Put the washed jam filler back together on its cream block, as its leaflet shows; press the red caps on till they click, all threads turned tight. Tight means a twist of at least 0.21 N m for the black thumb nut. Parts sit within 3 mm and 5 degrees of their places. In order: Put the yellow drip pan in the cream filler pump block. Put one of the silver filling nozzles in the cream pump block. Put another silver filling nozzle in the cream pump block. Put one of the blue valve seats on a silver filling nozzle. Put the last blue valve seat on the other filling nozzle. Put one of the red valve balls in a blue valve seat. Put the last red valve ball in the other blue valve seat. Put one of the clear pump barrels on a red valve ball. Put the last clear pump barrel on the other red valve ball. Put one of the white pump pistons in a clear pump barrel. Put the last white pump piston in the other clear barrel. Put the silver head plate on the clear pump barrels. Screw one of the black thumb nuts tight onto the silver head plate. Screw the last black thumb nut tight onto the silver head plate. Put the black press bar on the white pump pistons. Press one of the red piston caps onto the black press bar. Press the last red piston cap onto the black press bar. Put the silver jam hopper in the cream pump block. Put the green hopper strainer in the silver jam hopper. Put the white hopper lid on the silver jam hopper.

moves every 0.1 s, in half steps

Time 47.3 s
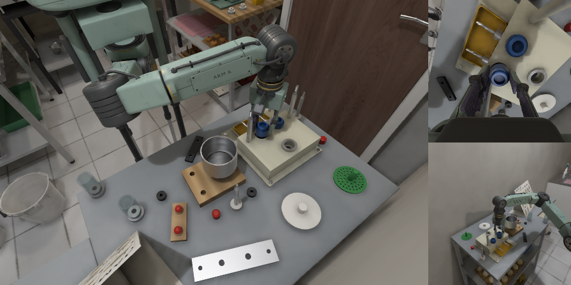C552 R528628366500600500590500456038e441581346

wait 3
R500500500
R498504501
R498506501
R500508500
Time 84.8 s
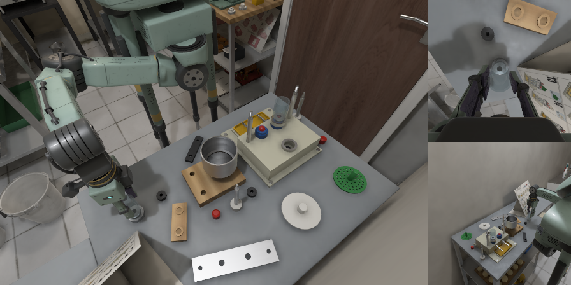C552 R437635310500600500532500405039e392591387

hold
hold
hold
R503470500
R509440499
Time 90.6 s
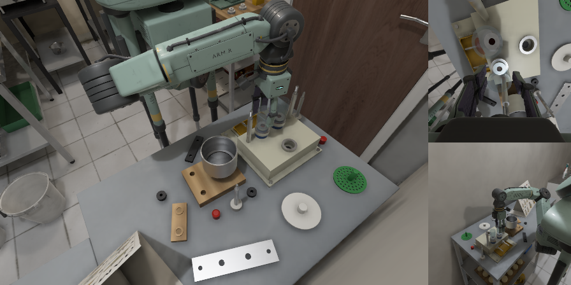C552 R528616365499600500532500405052e442573346

R500456500e503480510
R507444493e510476510
R514448478500500500476e516482506
R518460443e519494496
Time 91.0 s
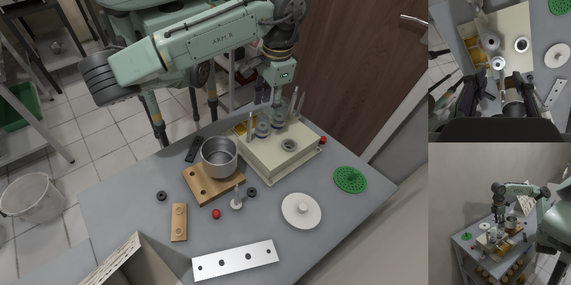C552 R529606364500600500532500405052e444570348

R514474406501500502500e515506490
R493492387e496522488
R467510386e474534491
R445522392e455542495
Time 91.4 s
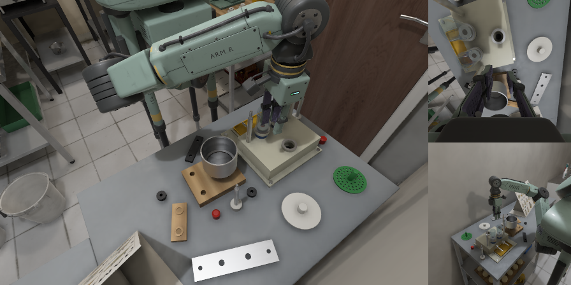C552 R528604342499600501532501405028e444573346

R435528399e450542499
R430534405497500500500e445544502
R426538410e442528515
R433536423e449506524
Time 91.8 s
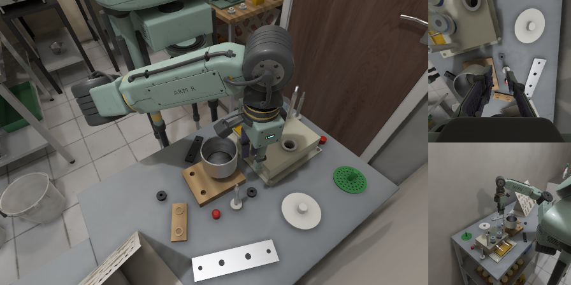C552 R514610322500600501532501405028e433581346

R444532439e460508519
R468518466499500498500e477508509
R489508488
hold
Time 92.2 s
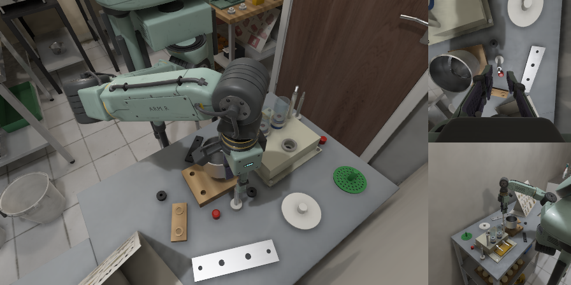C552 R506615314500600501532501405028e428582349

hold
hold
hold
hold
R500526500
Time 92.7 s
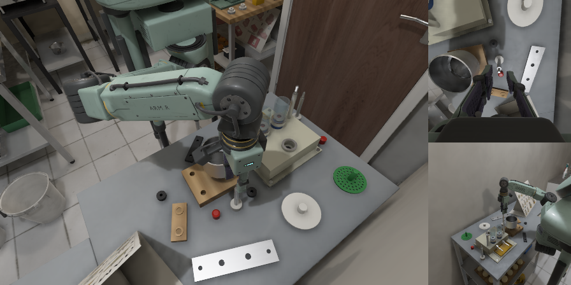C552 R506615314500600500532500405028e428582349

R498552501
R498568501e485534496
R500568500498500501500e486530498
R500554500e492520499
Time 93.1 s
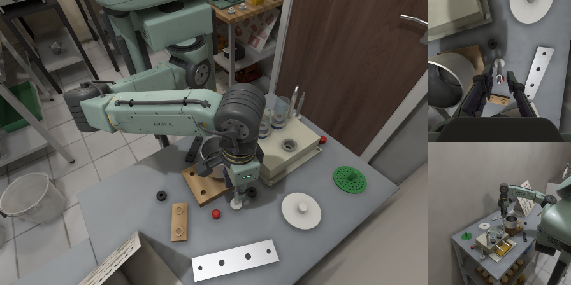C552 R506627314500600500532500405028e425589348

R500536500
R500518500
hold
R500500500
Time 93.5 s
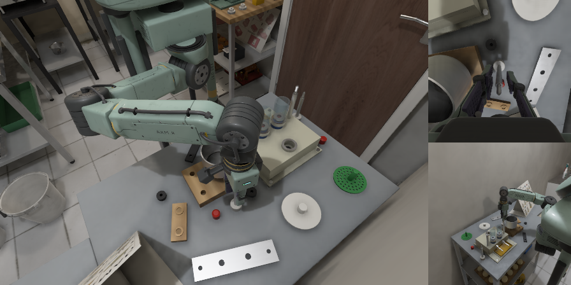C552 R506632314500600499532499405028e425591348

R500500500500500500472
hold
hold
hold
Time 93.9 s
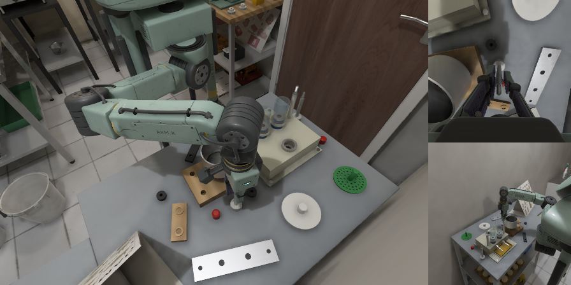C552 R506632314500600499532499405012e425591348

hold
hold
hold
hold
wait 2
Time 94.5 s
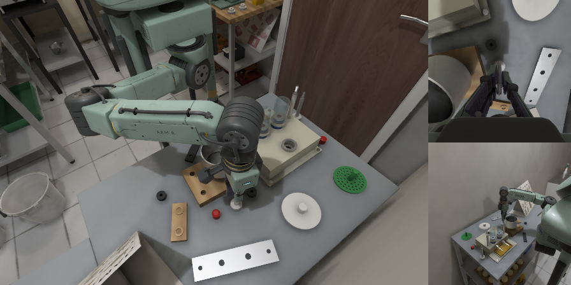C552 R506632314500600499532500405010e425591348

R503472505
R510444510
R523416523e526454501
R534404534e534444503
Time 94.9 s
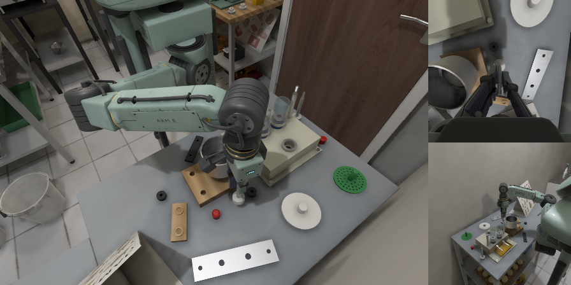C552 R508622316500600499532499405009e427586348

R539400548e540440504
R542402559e542440507
R542412566502500499500e537444510
R542420576e537446513
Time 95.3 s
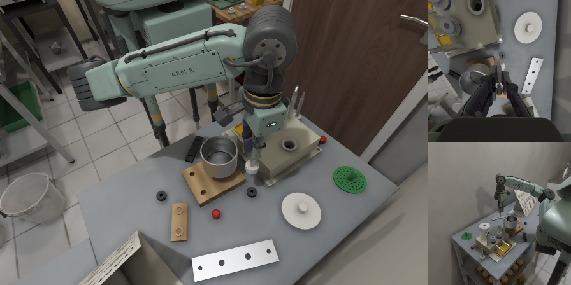C552 R517602328500600499532499405009e436573350

R540434590e532450517
R535448600e528456519
R531466608e530480501
R526480609e530490493
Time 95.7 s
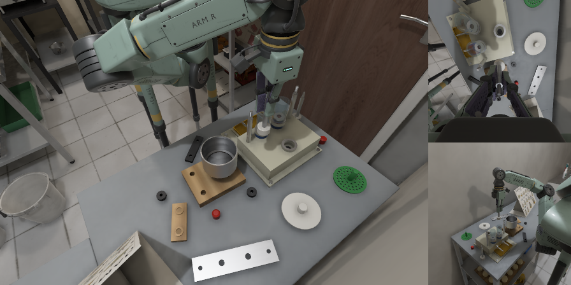C552 R525590349500600499532499405009e442565352

R522496600e527496490
R514508581e527510483
R507510547e520514483
Re510510490
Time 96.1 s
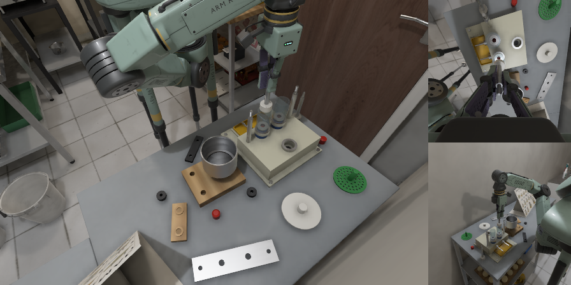C552 R528590365500600499532499405009e447565350

R500500500
hold
hold
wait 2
R500502500
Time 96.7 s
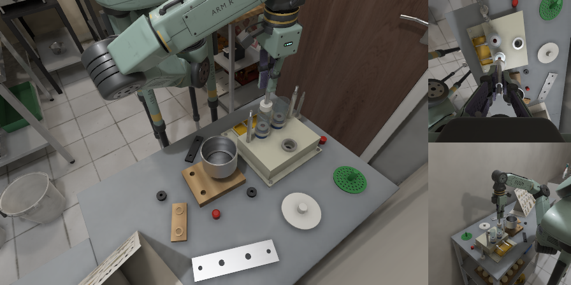C552 R528590365500600500532500405009e447566349

R502504499
R502504499500500503500
R500506500
R500508500
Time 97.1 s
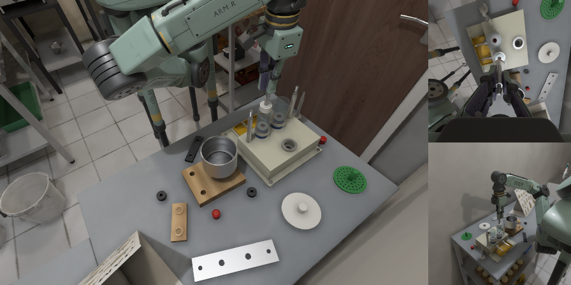C552 R528592365499600500532500405009e448566349

R500508500
R500508500
R500508500
R500506500
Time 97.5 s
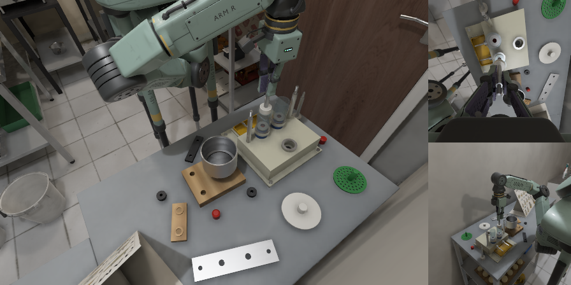C552 R528594365499600500532500405009e447567349

hold
hold
hold
R500518500
R500538500
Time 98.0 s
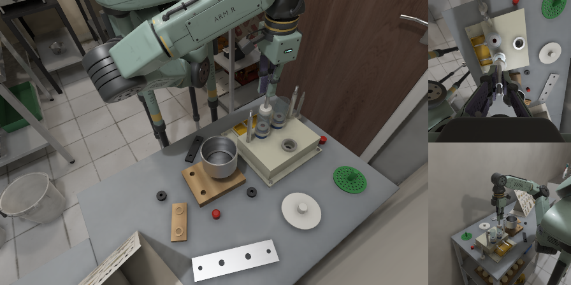C552 R528595365499600500532500405009e447568348

R500546500e487518492
R500544500e488516494
R498538501e491516494
R498530501e494514495
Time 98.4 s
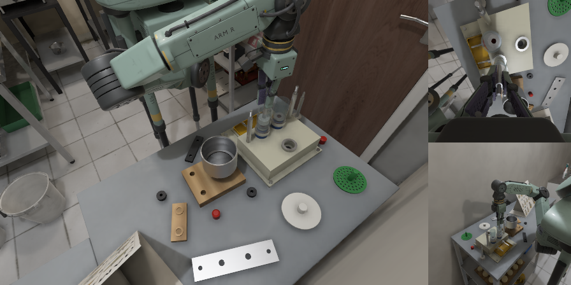C552 R528605366499600500532500405009e445571346

R500520500e495508496
R500512500
hold
hold
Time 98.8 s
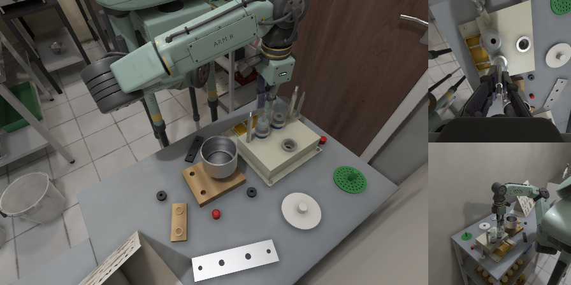C552 R528607366499600500532500405009e445572346

R500502500500500500514
hold
hold
hold
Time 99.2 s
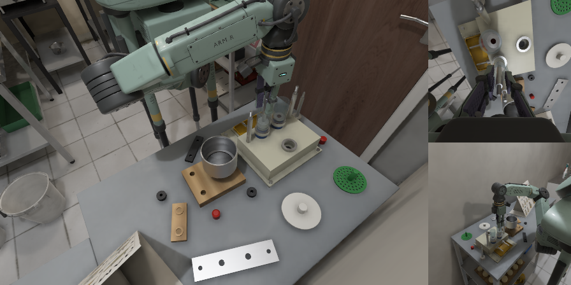C552 R528608365499600500532500405024e444573346

hold
hold
R500476500
R500452500
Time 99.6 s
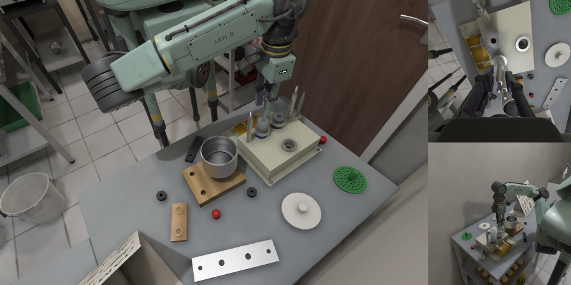C552 R528604365499600500532500405024e445572346

R502440499
R503440500e512472513
R516450508499502498500
R534460520496506498504e542470507
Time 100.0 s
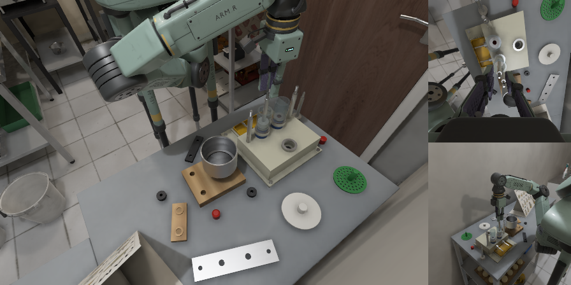C552 R530593367500600499531499405024e448566349

R570482539493510497500e582482491
R598502555492514499500e618492482
R609524567493514500500e639502484
R603540572493516505500e641512490
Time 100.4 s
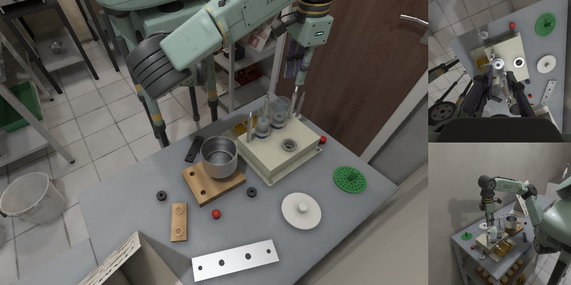C552 R550594378499600494522494403028e470564346

R587562573498518511500e643528494
R567580570501518519500e621526504
R545590556506518523500e590522509
R522582541506516523500
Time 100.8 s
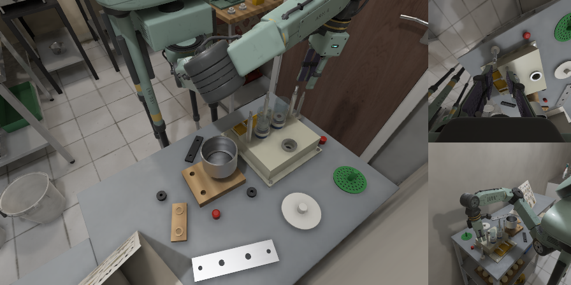C552 R563610392484599496509498400028e496568347

R508554521505510514500
hold
R500502500
hold
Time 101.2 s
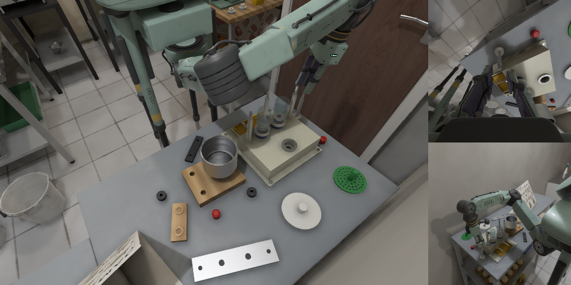C552 R563615393480598498507500400028e500570347

hold
hold
hold
R500526500
R500554500
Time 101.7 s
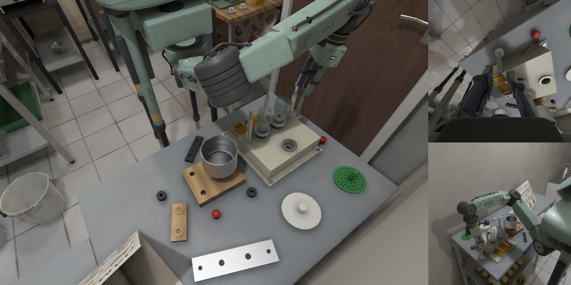C552 R563618393480598498507500400028e500571347

R500570500
R500568500502502499500e500526486
R500554500e499518491
R500534500
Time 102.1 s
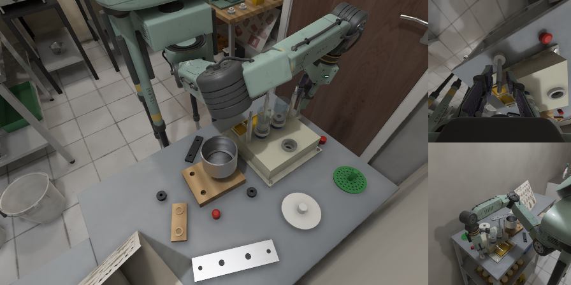C552 R563631393480598499506500400028e501577344

R500518500
R500506500
hold
R500500500500498500472
hold
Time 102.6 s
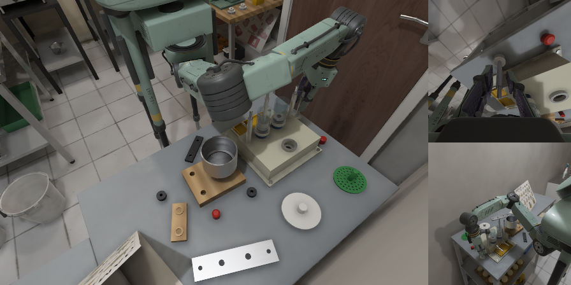C552 R563633393480598499506500400027e501578343

R500500500500500500500
hold
hold
hold
